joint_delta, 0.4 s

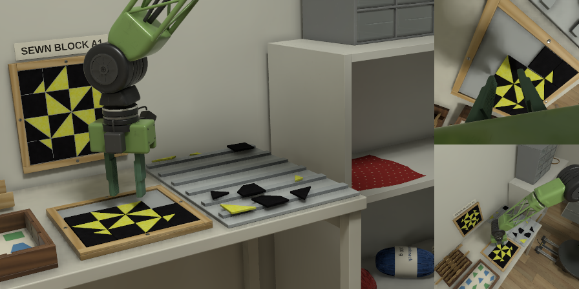R joints -11 51 85 0 43 86, 965 170 39, 1 0 -100, -97 -25 -1, 42. Torso joints 607. Base. Camera 241 1071 442, 49 -83 -27, -87 -49 -5

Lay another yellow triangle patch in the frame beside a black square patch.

R503470579502453292500 B500500500
